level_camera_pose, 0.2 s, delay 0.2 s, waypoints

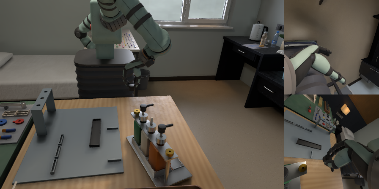R -26 349 727, 1 100 -1, -91 1 42, 19, tips 13 23 104, 20 54 105, 5 55 105. L -85 658 1536, 90 10 -43, -3 -96 -27, 81, tips 13 10 103, 18 -89 104, 3 -90 105. Base. Camera 1469, 2 47 88, 100 -4 0
R494587432501600499409501542019t500500500i500500500m500500500 L479664634590510457497404473081t500500500i500500500m500500500 B500500500

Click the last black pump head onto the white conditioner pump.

R504585409501600499414501550004t500507499i500496499m500496498 B500500501
